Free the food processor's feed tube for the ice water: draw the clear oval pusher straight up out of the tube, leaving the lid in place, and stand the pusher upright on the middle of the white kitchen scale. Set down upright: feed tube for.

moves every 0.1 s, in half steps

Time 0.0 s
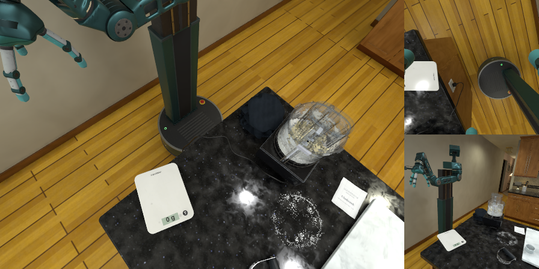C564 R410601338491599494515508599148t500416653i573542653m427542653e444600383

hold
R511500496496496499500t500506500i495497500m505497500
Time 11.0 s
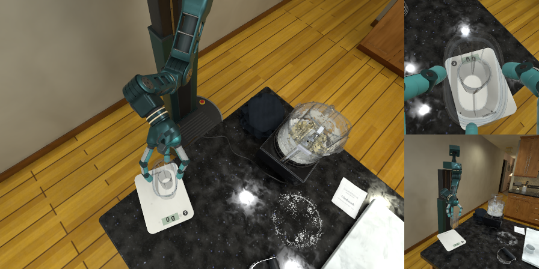C564 R479657292501575434410529532095t500456652i544526654m437536652e485654387

R474586492500510500500
R482574496
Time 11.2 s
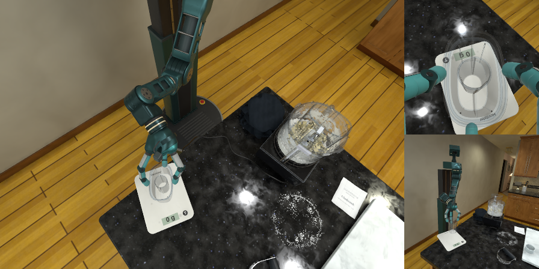C564 R476667291499575434411529536095t500456652i544526654m437536652e485656390

R489556498
R494538500498502501500
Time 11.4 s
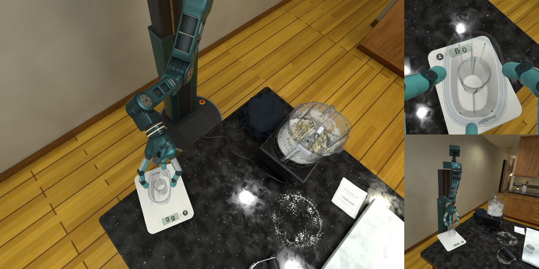C564 R474674291498575434411529536095t500456652i544526654m437536652e486658392

R498524501
hold
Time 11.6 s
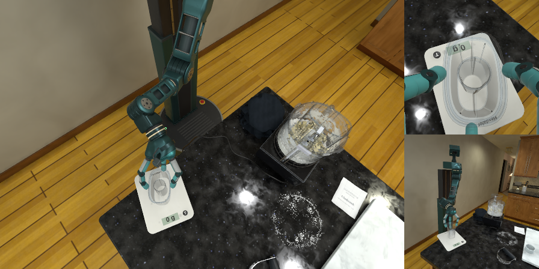C564 R474677291497575434412529537095t500456652i544526654m437536652e486658393

hold
hold
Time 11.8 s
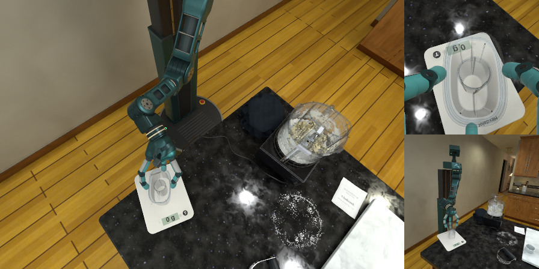C564 R474677291497575434412529537095t500456652i544526654m437536652e486658393

hold
hold
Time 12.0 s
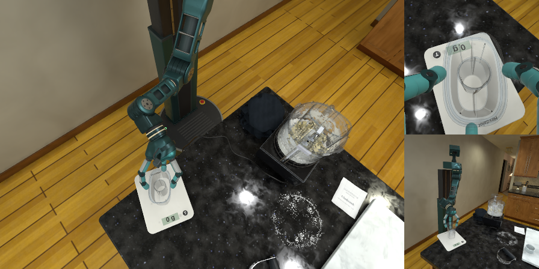C564 R474677291497575434412529537095t500456652i544526654m437536652e486658393

R500496500
hold
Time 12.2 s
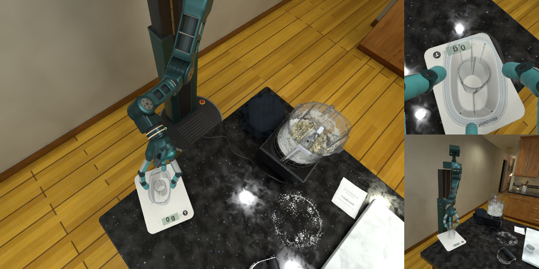C564 R474677290497575434412529537095t500456652i544526654m437536652e486658393

hold
R501502502
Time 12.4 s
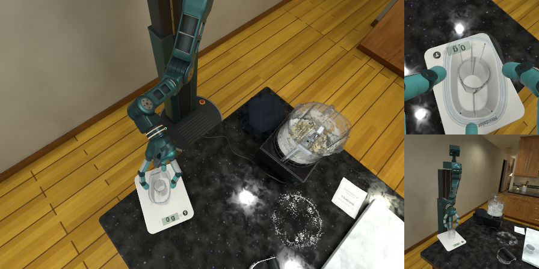C564 R474677291497575434412529537095t500456652i544526654m437536652e486658393

R498512501
R494524500
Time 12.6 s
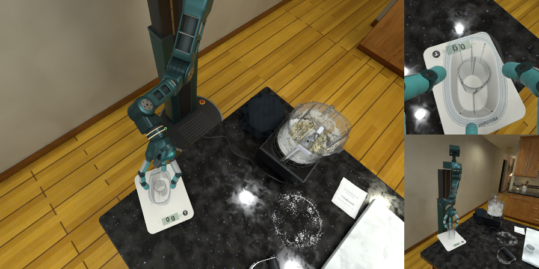C564 R474679290497575434412529537095t500456652i544526654m437536652e486659393

R494526500
R496522501503500501500
